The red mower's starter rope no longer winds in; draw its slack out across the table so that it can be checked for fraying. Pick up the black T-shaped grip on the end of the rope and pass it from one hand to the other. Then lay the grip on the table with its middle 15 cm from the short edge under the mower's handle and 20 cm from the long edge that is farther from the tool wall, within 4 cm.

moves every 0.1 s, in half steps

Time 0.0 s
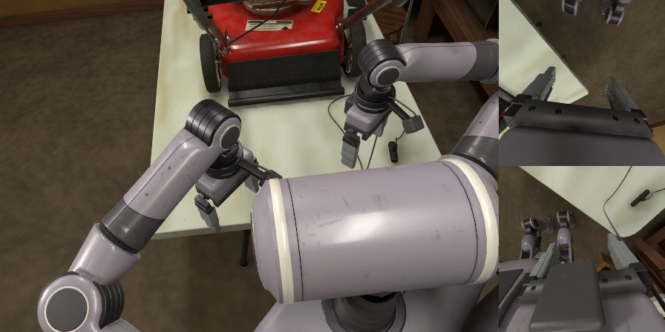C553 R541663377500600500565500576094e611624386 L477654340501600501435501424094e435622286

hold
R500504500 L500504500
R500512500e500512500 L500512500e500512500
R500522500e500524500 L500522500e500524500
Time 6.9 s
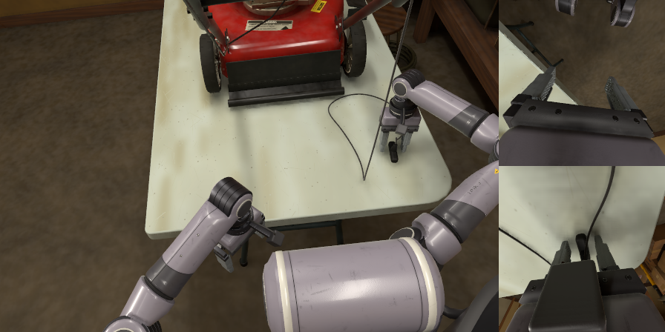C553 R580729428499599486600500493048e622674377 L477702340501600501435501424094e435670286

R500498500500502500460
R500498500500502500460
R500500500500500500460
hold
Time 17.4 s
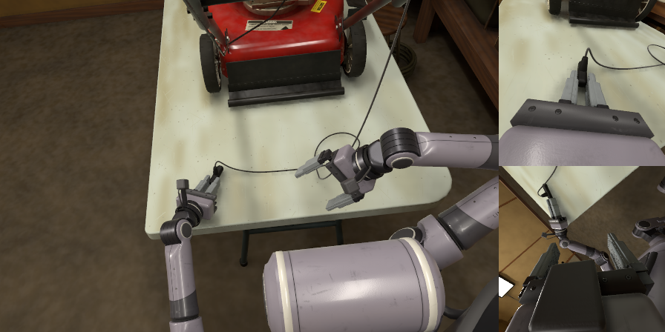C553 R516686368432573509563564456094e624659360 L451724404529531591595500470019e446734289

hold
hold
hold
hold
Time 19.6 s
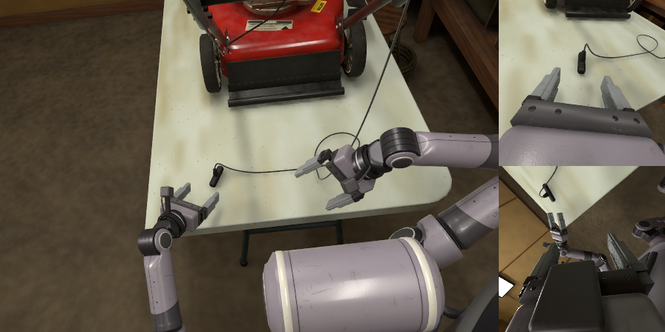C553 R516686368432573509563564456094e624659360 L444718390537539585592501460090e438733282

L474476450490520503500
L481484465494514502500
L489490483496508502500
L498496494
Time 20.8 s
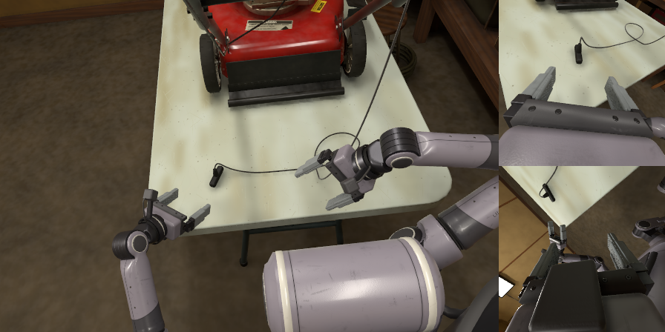C553 R516686368432573509563564456094e624659360 L440714382545544578587500450094e433728280

done
